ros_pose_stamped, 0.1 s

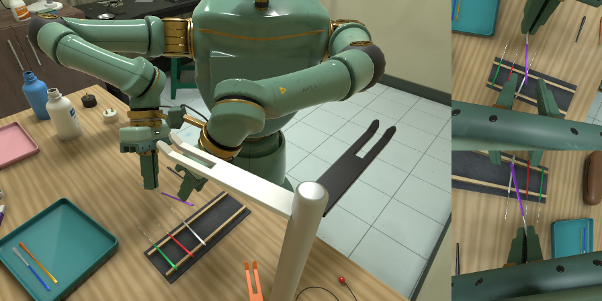R 577 -233 89, 51 6 -86, 82 -35 46, 4. L 616 -140 117, -4 -42 -91, -81 55 -22, 31. Camera 984 -57 534, -76 -3 -65, -4 100 0
right_pose: {position: {x: 0.5769, y: -0.2328, z: 0.0890}, orientation: {x: 0.787, y: 0.557, z: 0.233, w: 0.129}}
right_gripper: {position: 0.0037}
left_pose: {position: {x: 0.6158, y: -0.1404, z: 0.1174}, orientation: {x: 0.439, y: -0.873, z: 0.181, w: 0.113}}
left_gripper: {position: 0.0307}

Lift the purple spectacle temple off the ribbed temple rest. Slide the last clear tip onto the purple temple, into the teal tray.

right_pose: {position: {x: 0.5980, y: -0.2790, z: 0.0890}, orientation: {x: 0.810, y: 0.542, z: 0.205, w: 0.092}}
right_gripper: {position: 0.0001}
left_pose: {position: {x: 0.6200, y: -0.1412, z: 0.1056}, orientation: {x: 0.421, y: -0.883, z: 0.181, w: 0.106}}
left_gripper: {position: 0.0377}
